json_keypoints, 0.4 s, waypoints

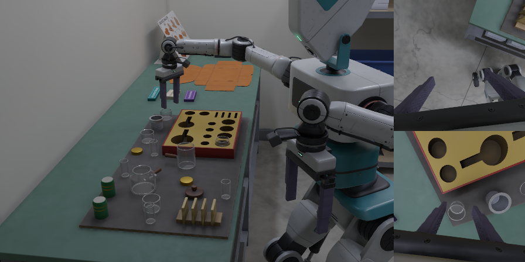R 410 -683 92, 4 -5 -100, 85 52 0, 66. L 366 369 189, 0 0 -100, 0 -100 0, 128. Base. Camera 863 1138 802, -27 -87 -41, -95 31 -3
{"right": {"points": [405.7, -676.9, 212.1, 373.5, -705.6, 92.3, 446.4, -660.8, 92.5]}, "left": {"points": [365.7, 368.8, 309.1, 365.7, 294.7, 189.2, 365.7, 442.7, 189.1]}, "base": [0.0, 0.0, 0.000]}

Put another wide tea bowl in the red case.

{"right": {"points": [415.4, -704.2, 201.1, 382.0, -733.2, 81.6, 458.4, -694.7, 81.5]}, "left": {"points": [365.1, 368.4, 309.1, 365.0, 294.3, 189.2, 365.0, 442.3, 189.0]}, "base": [-0.2, 0.0, 0.000]}
